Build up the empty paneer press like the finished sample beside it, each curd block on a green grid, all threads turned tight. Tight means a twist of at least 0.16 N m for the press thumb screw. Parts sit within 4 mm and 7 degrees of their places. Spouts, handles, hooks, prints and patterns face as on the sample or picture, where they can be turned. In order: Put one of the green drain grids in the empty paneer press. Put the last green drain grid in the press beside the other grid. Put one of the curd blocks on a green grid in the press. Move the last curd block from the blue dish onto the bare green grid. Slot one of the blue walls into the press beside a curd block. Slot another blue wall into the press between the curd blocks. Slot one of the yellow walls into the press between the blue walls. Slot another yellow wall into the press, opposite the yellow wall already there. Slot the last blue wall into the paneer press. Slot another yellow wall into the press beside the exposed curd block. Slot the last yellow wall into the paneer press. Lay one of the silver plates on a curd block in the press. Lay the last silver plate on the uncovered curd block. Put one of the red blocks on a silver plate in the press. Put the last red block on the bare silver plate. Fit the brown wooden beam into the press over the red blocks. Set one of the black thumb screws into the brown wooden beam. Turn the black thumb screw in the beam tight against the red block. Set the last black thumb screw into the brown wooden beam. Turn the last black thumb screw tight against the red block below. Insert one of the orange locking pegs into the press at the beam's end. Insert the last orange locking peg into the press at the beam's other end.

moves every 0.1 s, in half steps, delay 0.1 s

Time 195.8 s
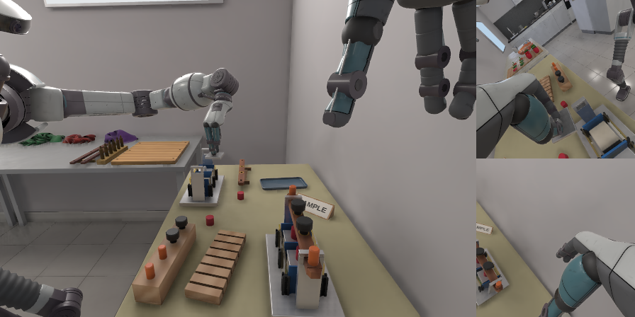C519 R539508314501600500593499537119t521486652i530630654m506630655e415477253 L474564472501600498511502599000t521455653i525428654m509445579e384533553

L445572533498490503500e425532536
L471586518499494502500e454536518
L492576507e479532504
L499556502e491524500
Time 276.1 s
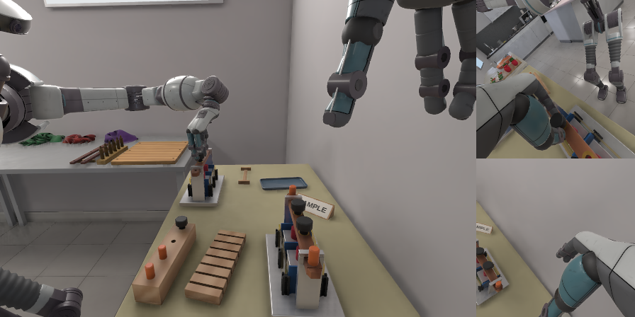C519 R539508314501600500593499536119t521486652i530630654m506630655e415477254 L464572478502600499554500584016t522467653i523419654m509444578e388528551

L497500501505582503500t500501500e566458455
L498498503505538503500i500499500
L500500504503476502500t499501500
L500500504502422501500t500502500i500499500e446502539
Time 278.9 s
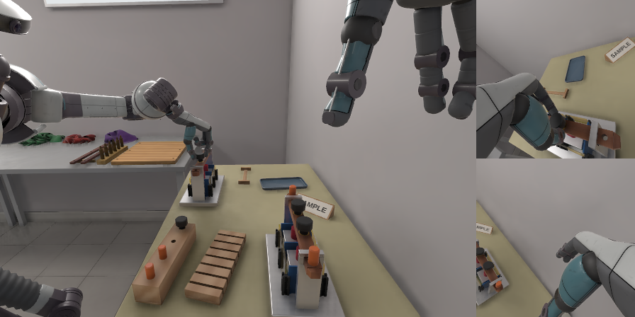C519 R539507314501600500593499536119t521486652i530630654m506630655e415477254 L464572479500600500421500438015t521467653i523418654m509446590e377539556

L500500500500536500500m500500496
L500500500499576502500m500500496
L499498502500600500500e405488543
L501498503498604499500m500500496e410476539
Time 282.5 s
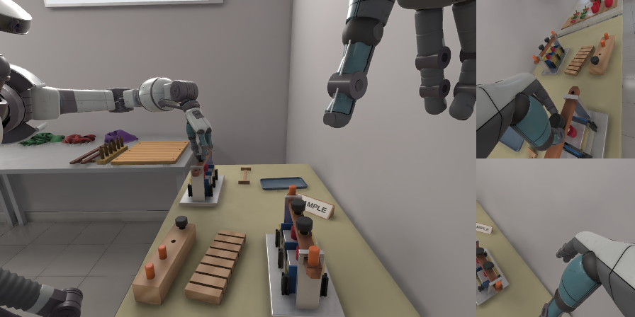C519 R539508314501600500593499536119t521486652i530630654m506630655e415477253 L464572479500600500433500574015t521467652i523418654m508446588e357530565

L500500500500532500500m500500496
L500500500500564500500
L501502498500588500500m500500496
L501502498500598500500
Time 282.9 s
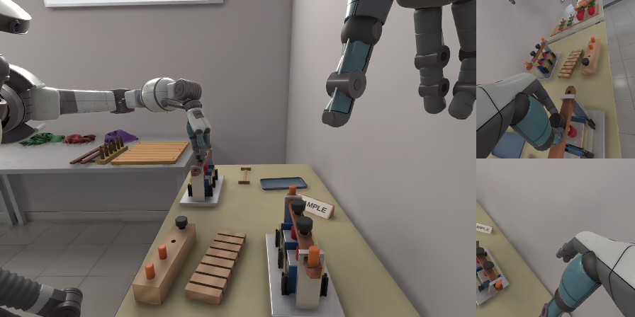C519 R539508314501600500593499536119t521486652i530630654m506630655e415477253 L464572479501600500457500590014t522466652i523417654m508446583e363533562

L501500498501600503500t500489498m500499497
L501498498501602503500e594508454
L500500496501602503500
L499500497502602501500t500490498m500499499
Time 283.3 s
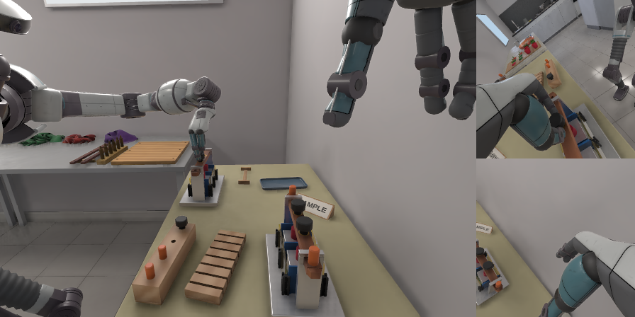C519 R539508314501600500593499536119t521486652i530630654m506630655e415477254 L464572479501600499524501597015t522466653i523417654m508445580e381536554

L499500497503602502500t500495499i501505499e587486446
L500500500503600502500t500501500i500499500m500501500e582470447
L501498498503572502500m500501501
Lt500501500
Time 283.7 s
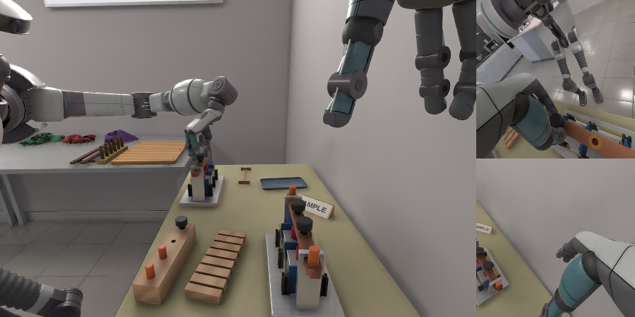C519 R539508314501600500593499536119t521486652i530630654m506630655e415477254 L464572478501600498580500560017t523467653i523416655m508445579e395533545

L498500499503478502500t500501500i500499500
L499500502502432501500t500502500i500498500e456500533
L498500503500402500500t500503500i500497500
L500500504500394500500i500498500e411500558
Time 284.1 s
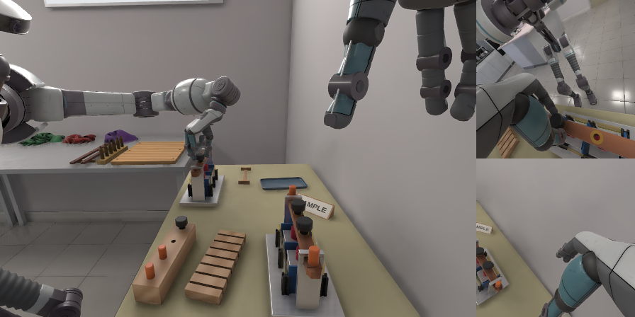C519 R539508314501600500593499536119t521486652i530630654m506630655e415477253 L464572478500600500565500576019t523469653i523414654m508445580e389534550

L499500502498394499500t499502500m500501505
L502500501498394499500i499499500m500500507e405492552
L500500500498394499500t499501500m500500508
L499498502497396496500m500500507
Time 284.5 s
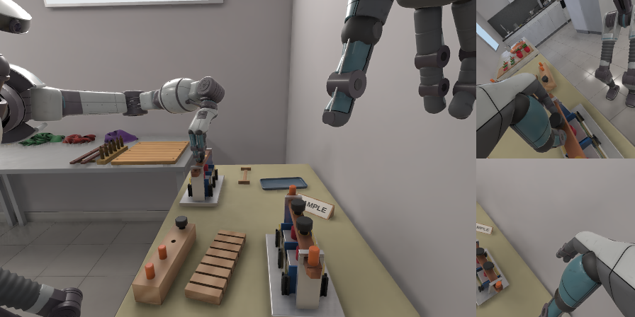C519 R539508314501600500593499536119t521486652i530630654m506630655e415477253 L464573478499600501498499600022t522471653i522412655m508446586e371532560

L499498502497402496500t500501500i500499500m500500503e416480536
L499500502497410496500m500500503
L500498500499414497500t499499500i500502500m500499503
L498500499499416497500t500495500i501506500
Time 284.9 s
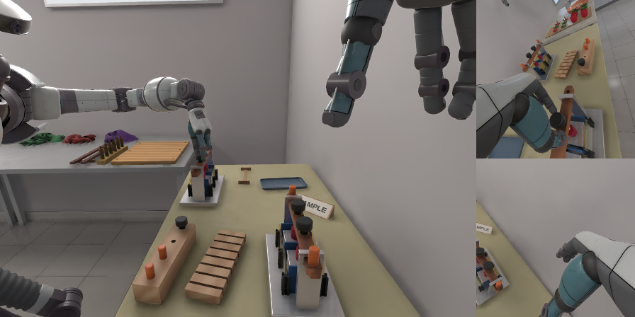C519 R539508314501600500593499536119t521486652i530630654m506630655e415477253 L464572479499600501443499582023t522472653i522411655m509446590e360529564

L498500499499418497500t500491500i501509500e476512507
L500500500499436497500t500490500i501510500e490530501
L500500500499466497500t500500501i499500500
Lt501497499i500504499m500500499
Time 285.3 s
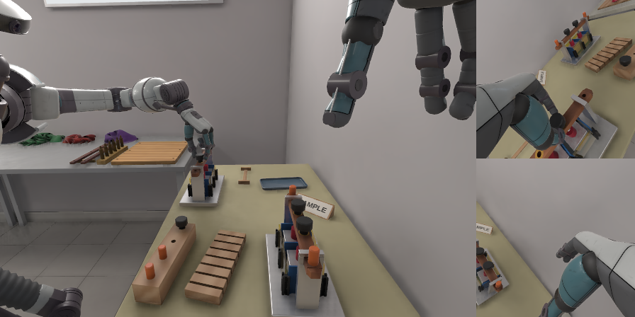C519 R539508314501600500593499536119t521486652i530630654m506630655e415477253 L464572479500600500408500539016t520467654i523417655m509445593e355531565

Lt502492497i501509497m500501496
Lt503488497i502512497
L500500500m500500496
Lt502487497i502512497m500500496
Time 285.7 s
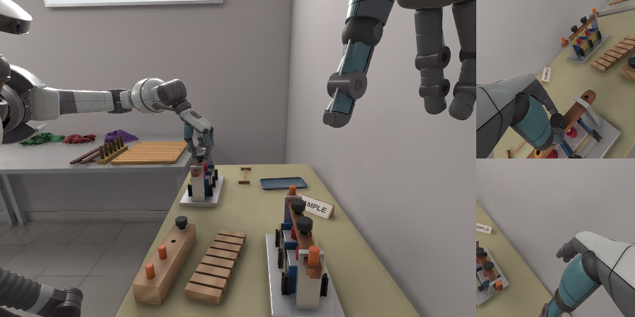C519 R539508314501600500593499536119t521486652i530630654m506630655e415477254 L464572479500600500407500538015t521467653i523418655m509446590e355532565

L500500500500510500500t503480495i503519495m500500496
L500500500500528500500t503473492i504526491m500500496
L502500501500542500500t503473492i504527491m500500496
L502500501500550500500m500500496
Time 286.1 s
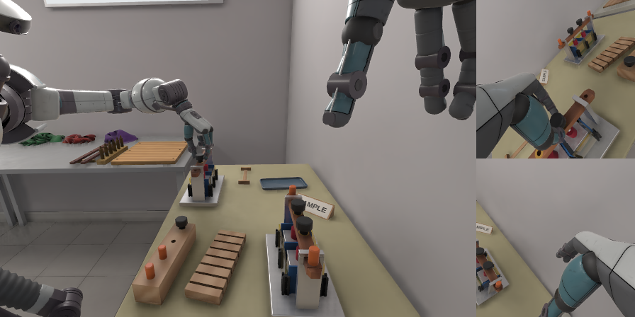C519 R539508314501600500593499536119t521486652i530630654m506630655e415477253 L464572479500600500411500545014t522466653i523418655m509446585e355532565

L502500501500550500500m500500496
L500500500500550500500m500499497
L501500498499550502500
L501500498499550502500
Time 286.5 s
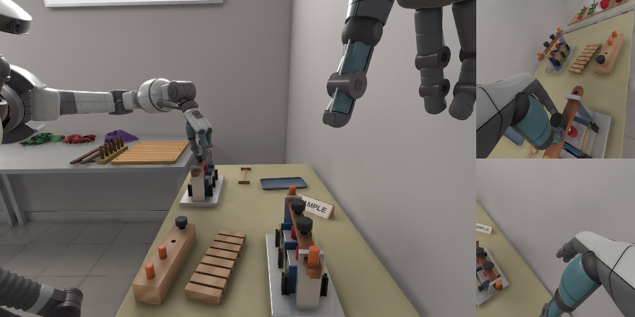C519 R539508314501600500593499536119t521486652i530630654m506630655e415477254 L464572479501600500434500575014t521466653i523419655m509445580e358534564

L501500498500550500500
L500500500500550500500e536506485
L500500500502550501500
L500500500502550501500
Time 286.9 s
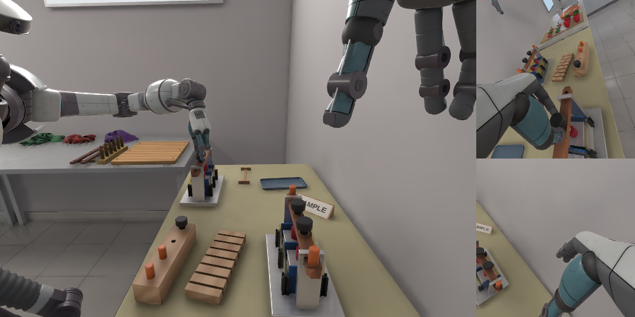C519 R539508314501600500593499536119t521486652i530630654m506630655e415477253 L464572479501600500464501593014t521466653i523419655m509445579e365536561

L501502498499550502500
L501500498499550502500
L501500498502550501500e549500477
L500500500502550501500
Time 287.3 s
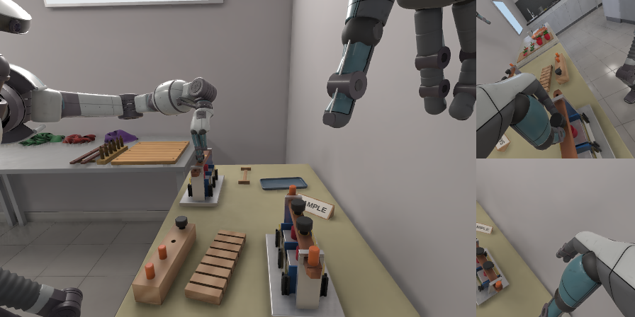C519 R539508314501600500593499536119t521486652i530630654m506630655e415477253 L464572478501600499498501600014t522466653i523418655m509445579e374538557

L498500499502550501500
L498500499502550501500
L500500500500494500500
hold
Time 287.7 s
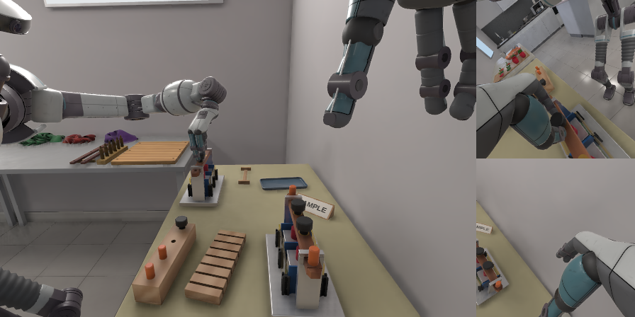C519 R539508314501600500593499536119t521486652i530630654m506630655e415477253 L465572478501600500528500596014t525466653i523418655m509445579e380538554

hold
hold
L502500501
hold
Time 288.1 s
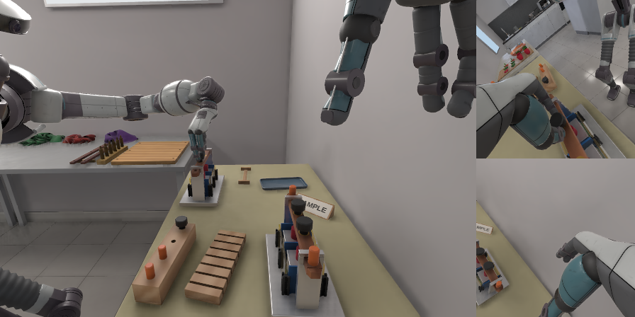C519 R539507314501600500593499536119t521486652i530630654m506630655e415477253 L464572478501600499517500598014t522466653i523418655m509445579e378539555

hold
hold
hold
Lt501486496i502514496
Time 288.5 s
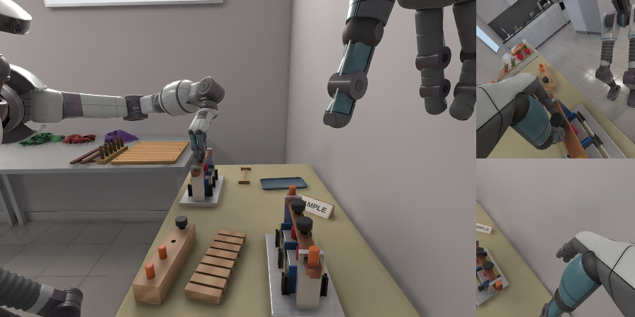C519 R539508314501600500593499536119t521486652i530630654m506630655e415477253 L464572478501600499517500598014t522466653i523418655m509445579e378539555

L501500498501498503500t501500500i500501500
Lt500501500i500499500
L501500498502490501500e493492505
L500502500500454500500t500500499i500499500
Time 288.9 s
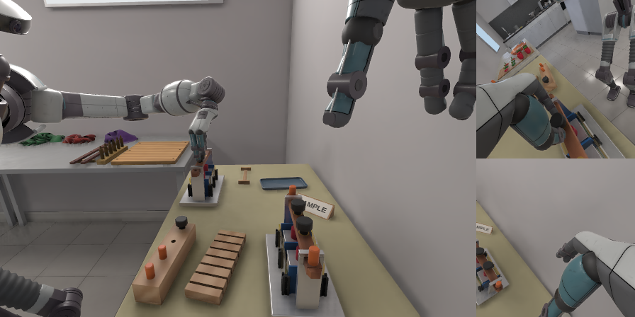C519 R539508314501600500593499536119t521486652i530630654m506630655e415477253 L465572478500600500516500599017t522468653i523417655m509445579e378538555

L499502502500414500500i500499500e423486540
L496502503500398500500t500504500i499495500m500500501
L497496501499400497500t500506501i499495500m500501506
L498498499499408497500t500502501i501505500m500501513
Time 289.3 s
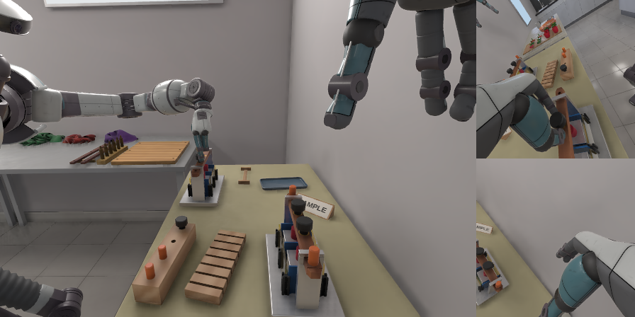C519 R539508314501600500593499537119t521486652i530630654m506630655e415477254 L465573479499600501462499593021t522470653i522413655m509445580e363535562

L500500500499414497500i501511500e447478521
L500500500499418497500i502512500
L500498500499440497500t500494499i500502499e477498508
L498500499499470497500t501488498i501504498m500500497
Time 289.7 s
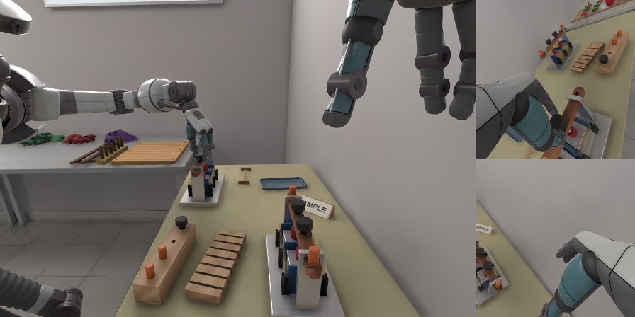C519 R539508314501600500593499536119t521486652i530630654m506630655e415477253 L465573479499600500421499561019t521472654i523420655m509446592e357532565

Lt502483497i501507497m500501496
Lt502487497i501510497
Lt502486497i501512496m500500496
Lm500500496
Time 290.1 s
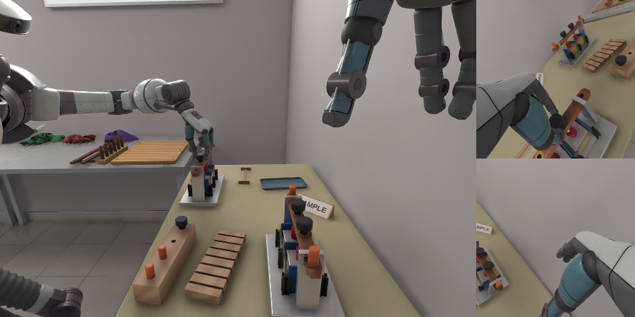C519 R539508314501600500593499536119t521486652i530630654m506630655e415477254 L464573479500600500413500550015t520468653i523419655m509447589e356533565

Lt503487498m500500496
Li502512497m500500496
L501500498
Lm500500496
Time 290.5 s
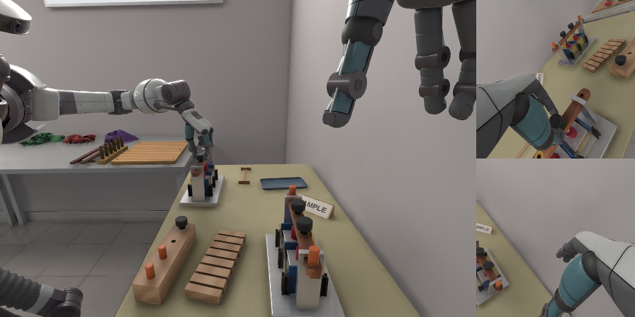C519 R539508314501600500593499536119t521486652i530630654m506630655e415477253 L464573479500600500414500550015t520468653i523419654m509446583e356533565

hold
hold
L501500498500518500500t504484496i502515496m500498499
L501500498500538500500t505475493i503523493
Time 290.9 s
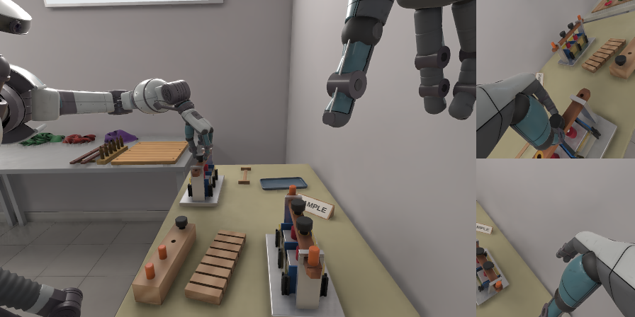C519 R539508314501600500593499536119t521486652i530630654m506630655e415477254 L464573478500600500414500551015t520468653i523419654m509446580e356533565

L501500498500550500500t504472491i504526491
L500500500498550499500t502472491i505527490
L500500500497550501500t499472491m500500499
L501500498499548502500i505528490
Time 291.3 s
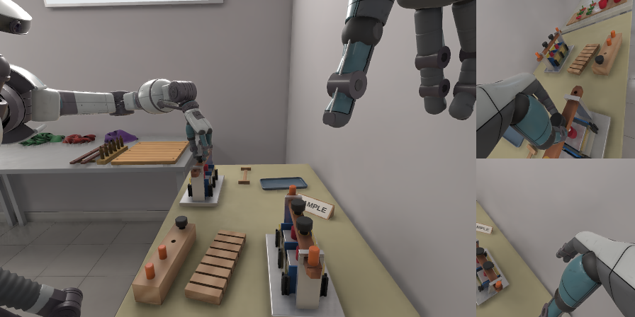C519 R539508314501600500593499536119t521486652i530630654m506630655e415477253 L464573478500600500432500573014t527466653i523419655m509444579e358534564

L500500500500490500500t495473492i504527491
hold
hold
Li505528490
